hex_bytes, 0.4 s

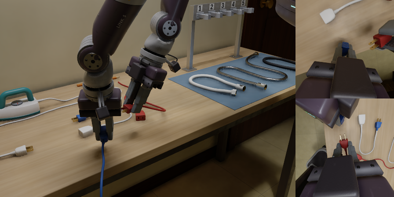R -42 347 685, -38 92 -13, -68 -18 71, 23. L -112 392 620, 0 99 17, 100 -1 4, 20. Camera 1224, 0 43 90, 100 1 0

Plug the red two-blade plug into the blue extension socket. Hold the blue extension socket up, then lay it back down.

86986773161E96F583FFF8188337037B67DC833FFF
